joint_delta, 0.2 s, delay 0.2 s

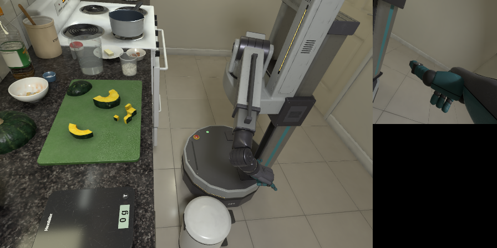R joints -72 69 66 45 -83 -106, 62 488 672, -15 -5 -99, -97 21 14, 0, tips 98 54 78, 19 33 103, 6 34 100, -9 33 99, -29 101 98. Torso joints 547. Camera 534 975 1503, -16 -71 -69, -99 12 10

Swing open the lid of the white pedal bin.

R500505498500497503500t501502496i500500499m499500500r500500500l501500500 T454
